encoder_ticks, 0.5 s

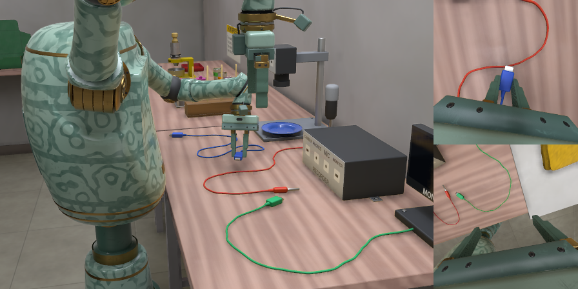R joints -6 133 24 113 164 -99 64, 350 -322 370, 0 0 -100, 0 -100 0, 110. L joints 34 51 -41 113 111 -111 -24, 374 231 51, -8 -30 -95, -96 26 0, 24. Torso joints 466. Base. Camera 213 -1271 591, 6 95 -32, 100 -7 -2
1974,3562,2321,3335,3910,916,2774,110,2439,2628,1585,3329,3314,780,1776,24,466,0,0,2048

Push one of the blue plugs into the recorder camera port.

1974,3562,2321,3335,3911,916,2775,110,2448,2618,1587,3322,3221,858,1986,0,466,0,0,2048
